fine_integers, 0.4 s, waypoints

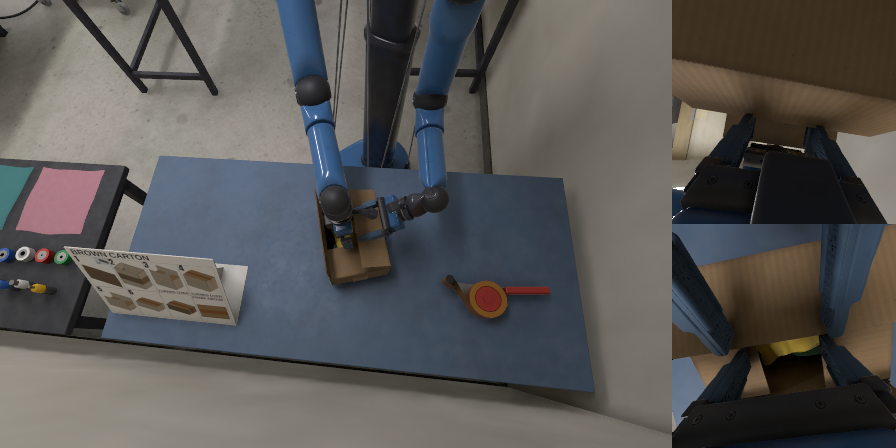R 506 151 116, -4 7 -100, 80 60 1, 94. L 478 190 150, 53 -71 -46, 80 60 0, 81. Base. Camera 782 330 1067, -28 -21 -94, -47 88 -6
50591,15117,11559,-13675,-27485,-721,9394,47797,18993,14984,9439,18719,-5731,8092,0,0,0

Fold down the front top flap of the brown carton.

51121,14552,14051,-13648,-27493,-898,9400,47935,18888,14600,9494,18870,-5711,8118,13,45,-2
